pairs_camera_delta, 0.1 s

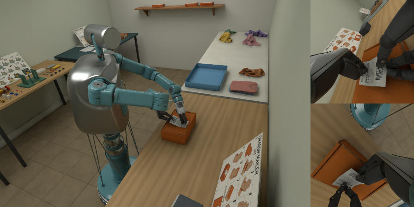R 106 105 1332, 89 45 -6, -24 58 78, 2, tips 14 34 125, 21 51 126, 4 51 123. L 181 123 1303, 26 88 40, -15 -37 92, 0, tips 12 -47 121, 21 -48 124, 2 -49 124. Base. Camera 1686, -9 -83 -55

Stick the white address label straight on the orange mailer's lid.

R: position x=+1 y=+1 z=+1 rotation rx=-0.2 ry=+0.1 rz=+0.0 grip=+18 thumb thumb_x=+1 thumb_y=-5 thumb_z=+0 index index_x=+0 index_y=+10 index_z=+0 middle middle_x=+0 middle_y=+17 middle_z=+3 | L: position x=+1 y=+4 z=+6 rotation rx=+0.6 ry=-0.1 rz=+0.1 thumb thumb_x=+4 thumb_y=-10 thumb_z=-5 index index_x=+0 index_y=+8 index_z=-4 middle middle_x=+2 middle_y=+3 middle_z=-1 | base forward=+0 left=+0 turn_left=+0.0
